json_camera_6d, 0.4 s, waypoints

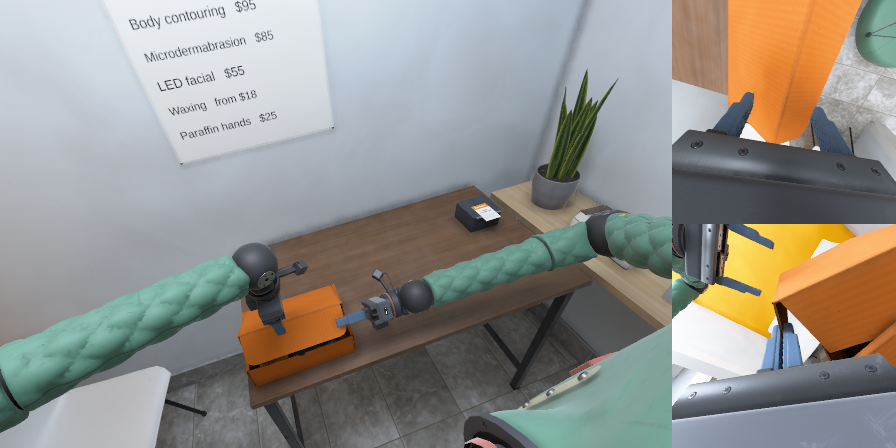R 12 246 798, -95 28 -15, -12 14 98, 2. L -139 214 754, 7 65 76, 31 71 -63, 75. Base. Camera 856, -12 -76 -64
{"right": {"position": [0.012, 0.246, 0.798], "rotation": [-0.292, -0.951, 0.098, -0.120, 0.138, 0.983], "gripper": 0.002}, "left": {"position": [-0.139, 0.214, 0.754], "rotation": [0.948, -0.278, 0.157, 0.312, 0.707, -0.635], "gripper": 0.075}, "base": [0.000, 0.000, 0.000]}

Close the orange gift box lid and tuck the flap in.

{"right": {"position": [0.010, 0.246, 0.808], "rotation": [-0.260, -0.961, -0.093, -0.179, -0.047, 0.983], "gripper": 0.000}, "left": {"position": [-0.133, 0.225, 0.769], "rotation": [0.948, -0.278, 0.157, 0.314, 0.720, -0.619], "gripper": 0.078}, "base": [0.000, 0.000, 0.000]}
